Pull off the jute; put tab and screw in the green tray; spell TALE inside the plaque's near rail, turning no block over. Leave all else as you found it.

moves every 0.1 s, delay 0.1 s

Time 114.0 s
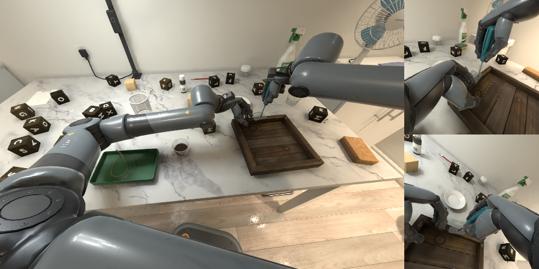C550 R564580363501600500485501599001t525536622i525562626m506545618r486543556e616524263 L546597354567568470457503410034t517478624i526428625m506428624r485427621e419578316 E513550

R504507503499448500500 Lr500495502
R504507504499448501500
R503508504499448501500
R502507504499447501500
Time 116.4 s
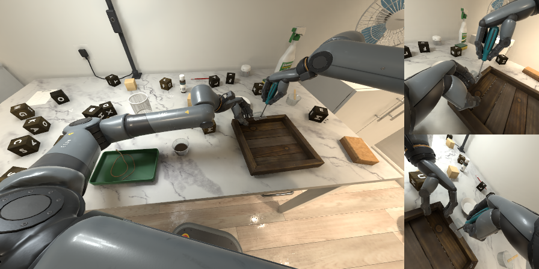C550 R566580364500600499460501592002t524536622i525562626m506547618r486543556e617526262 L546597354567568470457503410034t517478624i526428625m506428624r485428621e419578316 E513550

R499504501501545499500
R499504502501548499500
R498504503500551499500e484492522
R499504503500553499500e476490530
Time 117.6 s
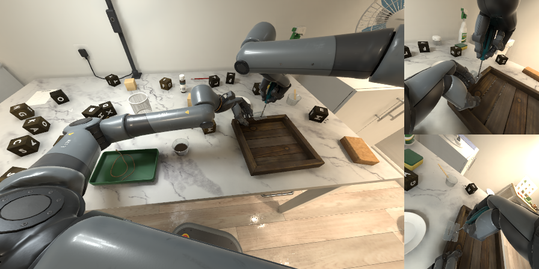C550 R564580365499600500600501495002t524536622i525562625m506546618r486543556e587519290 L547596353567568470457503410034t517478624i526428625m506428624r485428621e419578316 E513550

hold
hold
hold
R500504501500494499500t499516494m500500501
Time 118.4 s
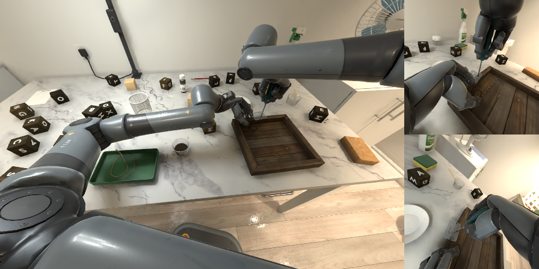C550 R564580364501600501594499533001t525536622i525562625m506545618r486543556e595518284 L547597353567568470457503410034t517478624i526428625m506428624r485427621e419578316 E513550

R502508499498448500500
R502508499498448501500 Lr500495502
R502508499498448501500
R503508500498447501500
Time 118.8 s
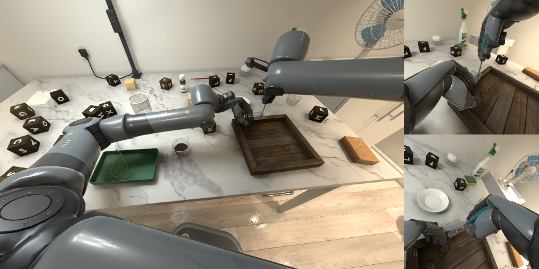C550 R564580364501600500545500590001t525536622i525562625m506545618r486543556e610521270 L546597354567568470457503410034t517478624i526428625m506428624r485427621e419578316 E513550

R503508501499447501500
R503508501499447501500
R504508502499448501500 Lr500496502
R504508503499448501500
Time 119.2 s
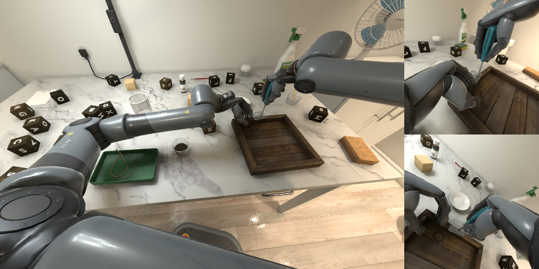C550 R565580364501600500469500595001t525536622i525562625m506545618r486543556e617525262 L546596354567568470457503410034t517478624i526428625m506428624r485427621e419578316 E513550

R504508503499448500500
R503507504498447500500
R502507504498447501500
R500507504499447501500
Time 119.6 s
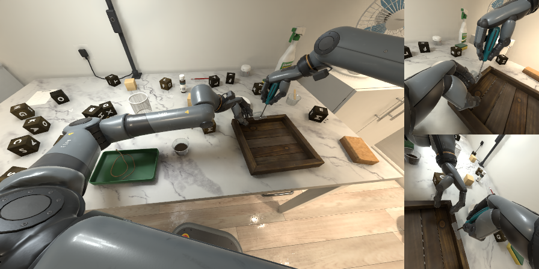C550 R566580364502600500416502554001t525536622i525562625m506545618r486543556e615530268 L546596354567569470457503410034t517478624i526428625m506428624r485428621e419578316 E513550

R500507504499447501500
R500507505498449500500
R499506504499457500500
R498506503499468500500
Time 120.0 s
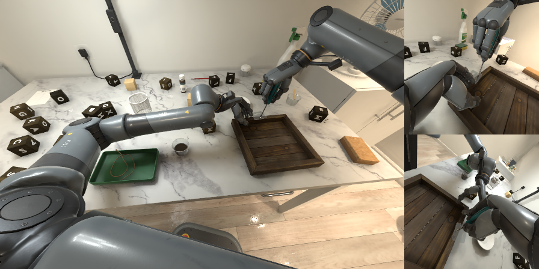C550 R566580365501600501403501476001t525536622i525562625m506545618r486543556e600539288 L546596354567568470457503410034t517478624i526428625m506428624r485428621e419578316 E513550

R499506502499483500500
R500506502499494500500
R500506502 Lr500495501
hold
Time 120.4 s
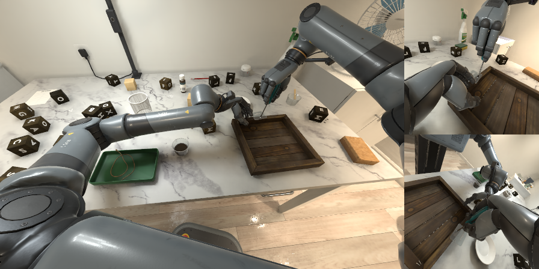C550 R566580365501600500407501462001t525536622i525562625m506545618r486543556e595540292 L546596354567569470457503410034t517478624i526428625m506428624r485428621e419578316 E513550

R501502502500501500500t497515494i498483494
R502502503500507501500
R503503503500516502500
R503503502500532501500t496513496i499484495m500502501
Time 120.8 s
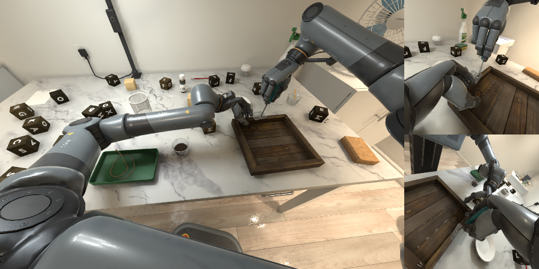C550 R566580365501600500405501470001t525536622i525562626m506546619r486543556e596540291 L546596353567568470457503410034t517478624i526428625m506428624r485428621e419578316 E513550

R502503501500547500500t497515495i498483494m500500501e541493462
R501504500500553500500
R500504499500554501500m500499500
R499504499501551501500t498516494e522481462
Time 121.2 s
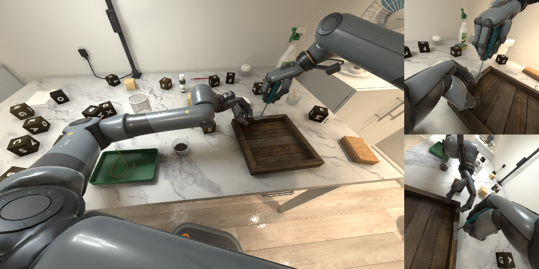C550 R566579365501600499411501546002t524536622i525562626m506546619r486543556e614536272 L546596354567568470457503410034t517478624i526428625m506428624r485428621e419578316 E513550

R499504500501547500500e512476470 Lr500495502
R499505500500545500500e506479478
R499505501500544500500
R498505501501544500500
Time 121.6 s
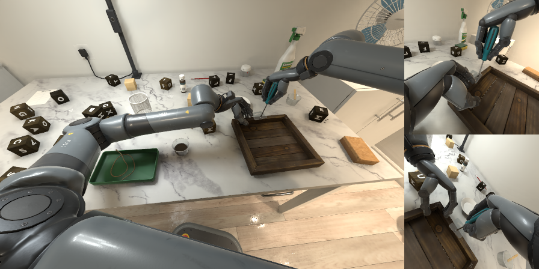C550 R566579364500600499453501588002t524536622i525562626m506546619r486543556e617529264 L546597354567568470457503410034t517478624i526428625m506428624r485428621e419578316 E513550

R498504501501547500500
R498504501500549500500
R498504503500551499500e483492523
R499504503500553498500e476491531
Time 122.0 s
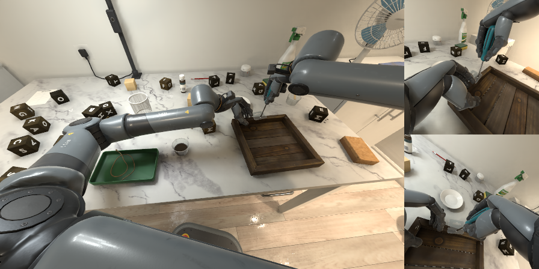C550 R565579364499600499531501595002t524536622i525562626m506546619r486543556e613524267 L546596354566569470457503410034t517478624i526428625m506428624r485428621e419578316 E513550

R499504503500555498500e470493536
R499503504500555499500e464493538
R500503504500555498500e459493537
R500502504500554498500e458497534
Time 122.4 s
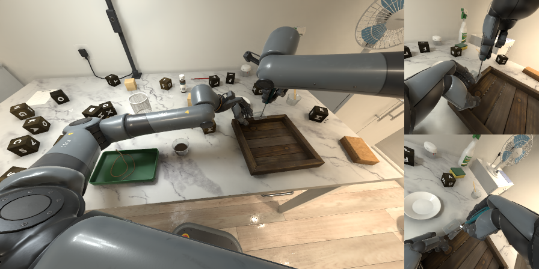C550 R564580364498600500590501543002t524536622i525562626m506546619r486543556e599521282 L546597354567568470457503410034t517478624i526428625m506428624r485428621e419578316 E513550

R500502503500545498500e463500527
R500502503499533498500e469496517
R501502502499518499500
hold
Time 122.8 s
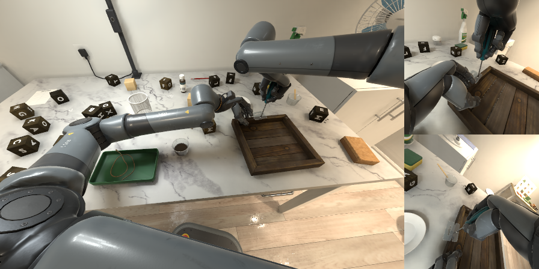C550 R564580365499600500600501494001t524536622i525562626m506546619r486543556e587520290 L547596353567568470457503410034t517478624i526428625m506428624r485428621e419578315 E513550

R501502501500501499500
R501502501
Lr499494501
R501502502500499500500
